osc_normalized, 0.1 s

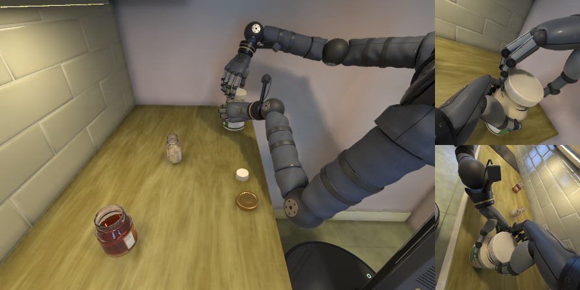R 618 55 157, 11 3 -99, -26 96 0, 70, tips 15 6 124, 21 91 126, 4 90 125, -12 85 122, -27 87 109. L 617 61 84, 61 -61 -50, -71 -70 -1, 82, tips 17 1 125, 21 -96 126, 4 -96 125, -13 -93 122, -28 -95 107. Camera 113 664 450, 58 -58 -57, -70 -71 1

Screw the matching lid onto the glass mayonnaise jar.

[0.004, 0.003, -0.014, 0.000, 0.000, 0.000, -0.15, 0.000, -0.019, 0.000, 0.003, 0.006, 0.000, 0.000, 0.000, 0.000, 0.000, 0.000, 0.000, 0.000, 0.000, 0.000, 0.000, 0.000, 0.000, 0.000, 0.000, 0.000, -0.39, 0.000, 0.000, 0.000, 0.000, 0.000, 0.000, 0.000, 0.000, 0.000, 0.000, 0.000, 0.000, 0.000, 0.000, 0.000]
